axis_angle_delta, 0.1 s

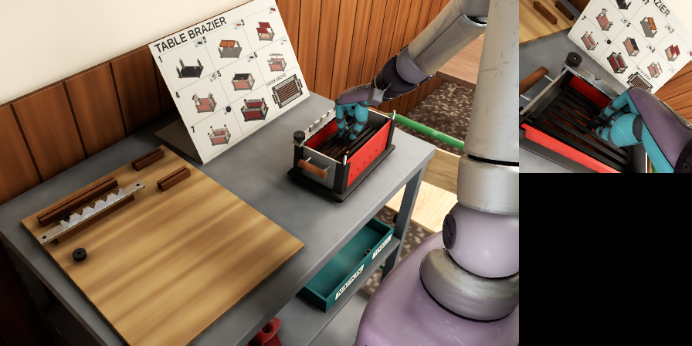R 457 -242 97, 0 0 -100, 99 11 0, 7, tips 15 37 125, 22 58 128, 0 58 130, -10 40 66, -21 39 59. Base. Camera -28 526 738, 54 -53 -65, -71 -71 0

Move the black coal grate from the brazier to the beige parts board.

position: -0.1 0.1 1.7; gripper: 0.0; thumb: 0.1 1.7 -0.6; index: -0.1 -1.0 -0.3; middle: 0.2 -0.7 -0.3; ring: 0.0 0.0 0.0; little: 0.0 0.0 0.0
base: 0.0 0.0 0.0
